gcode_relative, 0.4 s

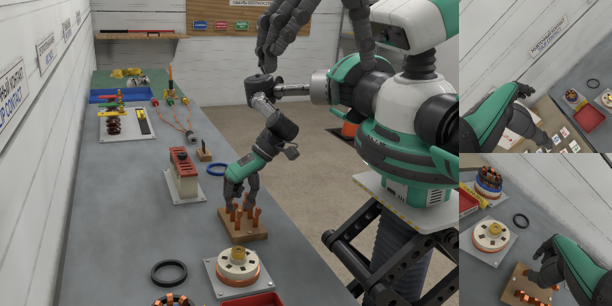R 425 -81 103, 0 1 -100, 100 -1 0, 12, tips 15 28 124, 15 67 125, 6 43 74, -10 40 66, -22 39 59. L 480 316 526, -1 -1 -100, -98 17 0, 96, tips 15 12 123, 21 -106 124, 4 -106 125, -13 -107 122, -28 -104 102. Base. Camera 700 700 591, -28 -88 -39, -96 29 2

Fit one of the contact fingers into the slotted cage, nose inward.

T1 G91 G1 X-5.1 Y-13.3 Z-3.3 A0.0 B0.0 C0.0 S13.2
